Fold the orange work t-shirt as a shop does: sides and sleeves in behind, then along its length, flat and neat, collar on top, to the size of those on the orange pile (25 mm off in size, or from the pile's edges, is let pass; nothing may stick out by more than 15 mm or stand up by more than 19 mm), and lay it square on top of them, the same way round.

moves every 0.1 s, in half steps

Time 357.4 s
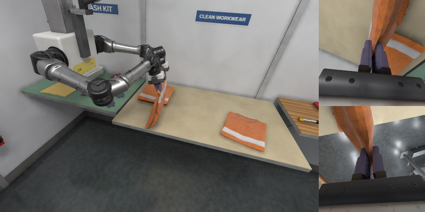C534 R507614461530595495594469484008e439591406 L515614505530595496406530516006e476592582

R521426484496486482500 L502428486497486484500
R528440479499482483500 L502440479499482483500
R534450473500478485500 L502450475499478483500e510454473
R538454472500476485500 L500456471500476485500e509446472
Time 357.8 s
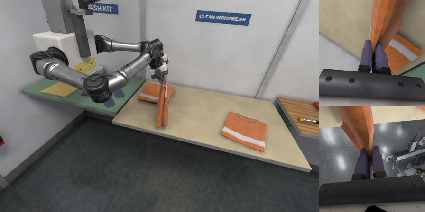C534 R514601456542591499591458498008e438585403 L515601500542591500409542502006e478584577

R537456474500476485500 L501456473500478485500e508442470
R535460475500478485500 L501460473500478487500e505442467
R537464474500478487500 L502466475501478488500e503446463
R542476476499478489500 L507476472500478491500e501452460
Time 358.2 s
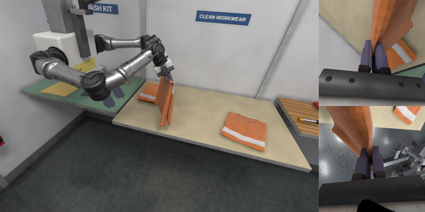C534 R522593451550586508585450513008e437581401 L515593495549586509414550487006e479571570

R547490478501476493500 L513488470501478493500e500458456
R547494483502478495500 L513494472501478493500e498462457
R545494484501480493500 L514494474501478493500e498476457
R542494485501480493500 L512496474502480495500e497486460
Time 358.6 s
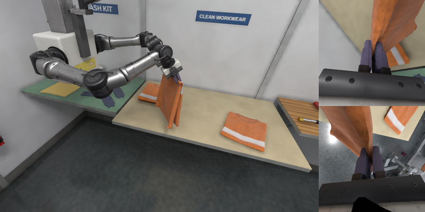C534 R532592447551584517580446526008e439579404 L519592488551584518420554474006e479564561

R537494485502480495500 L511496475500482496500e496482458
R534494487500482496500 L510494478500484496500e495478460
R532496488500484496500 L509494481500484496500e494478463
R529496487500486496500 L510496482501486497500
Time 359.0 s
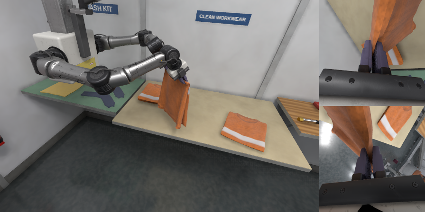C534 R540590444551583524574444536008e441578409 L521591484551582525426557465006e478560552

R525498488500488496500 L508498483501488497500
R515498493 L504498489501492497500
hold
hold
